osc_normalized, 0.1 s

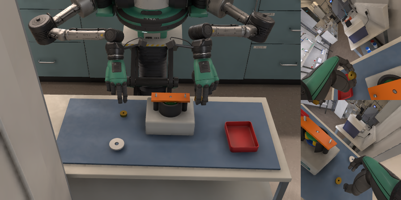R 475 -99 940, 1 0 -100, 99 12 1, 46, tips 15 16 125, 24 77 125, 7 78 126, -10 41 66, -21 39 59. L 567 176 1013, -1 0 -100, -98 -18 1, 21, tips 15 -30 124, 24 -66 125, 6 -66 125, -10 -43 56, -21 -41 51. Base. Camera 1473 50 1808, -75 -3 -67, -4 100 -1

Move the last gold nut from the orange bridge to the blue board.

[0.016, 0.084, 0.111, -0.002, -0.009, -0.020, 0.05, 0.000, 0.000, 0.000, 0.000, 0.000, 0.000, 0.000, 0.000, 0.000, 0.000, 0.000, 0.000, 0.000, 0.000, 0.000, 0.113, 0.072, -0.031, -0.008, -0.003, -0.049, 0.87, 0.000, 0.000, 0.000, 0.000, 0.000, 0.000, 0.000, 0.000, 0.000, 0.000, 0.000, 0.000, 0.000, 0.000, 0.000, 0.000, 0.000, 0.000]
